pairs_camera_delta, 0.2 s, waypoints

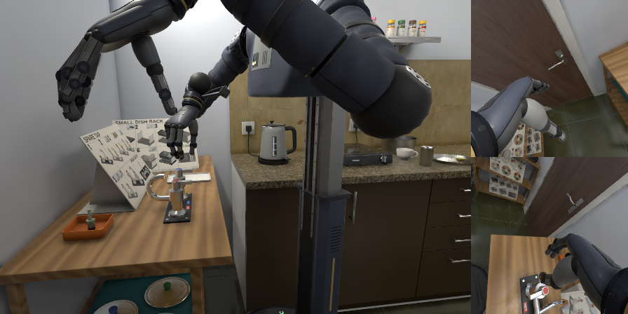R -145 -13 815, 2 98 21, -49 19 -85, 40, tips 15 19 124, 23 74 126, 7 74 125, -10 40 66, -22 39 59. L -145 -65 370, 1 98 22, 93 -9 34, 96, tips 15 12 123, 21 -106 124, 4 -106 125, -13 -107 122, -28 -104 102. Base. Camera 392, -1 -98 -22

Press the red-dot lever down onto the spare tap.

done
